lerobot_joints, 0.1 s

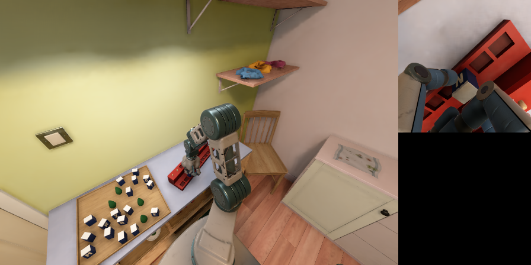R joints 63 -57 13 137 -2 22 -23, 434 -172 859, 13 2 -99, 95 30 13, 32, tips 0 -27 157, -23 0 98, 0 24 158, -21 0 125. Torso joints 591. Base. Camera 6 108 1576, 61 -50 -62, -64 -77 0
{"j1.pos": 63.4, "j2.pos": -57.0, "j3.pos": 13.3, "j4.pos": 137.1, "j5.pos": -1.9, "j6.pos": 22.4, "j7.pos": -22.9, "grip.pos": 20, "thumb_x.pos": 0.0, "thumb_y.pos": -26.7, "thumb_z.pos": 157.4, "index_x.pos": -23.3, "index_y.pos": 0.0, "index_z.pos": 98.2, "middle_x.pos": 0.0, "middle_y.pos": 23.9, "middle_z.pos": 158.0, "ring_x.pos": -21.1, "ring_y.pos": 0.0, "ring_z.pos": 124.5, "t1.pos": 591.3, "forward.pos": 0.0, "left.pos": 0.0, "turn_left.pos": 0.0}

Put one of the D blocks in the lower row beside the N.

{"j1.pos": 63.4, "j2.pos": -57.0, "j3.pos": 12.5, "j4.pos": 137.1, "j5.pos": -1.9, "j6.pos": 23.3, "j7.pos": -22.9, "grip.pos": 20, "thumb_x.pos": 0.0, "thumb_y.pos": -26.6, "thumb_z.pos": 157.4, "index_x.pos": -23.1, "index_y.pos": 0.0, "index_z.pos": 97.9, "middle_x.pos": 0.0, "middle_y.pos": 23.9, "middle_z.pos": 158.4, "ring_x.pos": -20.9, "ring_y.pos": 0.0, "ring_z.pos": 124.3, "t1.pos": 591.3, "forward.pos": 0.0, "left.pos": 0.0, "turn_left.pos": 0.0}
